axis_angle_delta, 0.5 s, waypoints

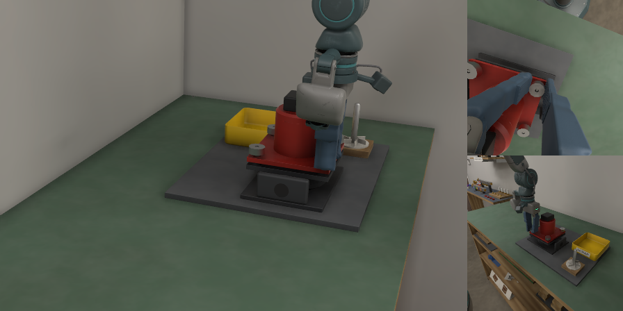R 504 151 87, 0 1 -100, -30 95 1, 25. Camera 40 1086 488, 53 -77 -36, -82 -58 4

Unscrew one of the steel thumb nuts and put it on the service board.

position: -0.2 0.0 0.1; rotation: -0.11 0.01 0.99 5.1; gripper: 3.5
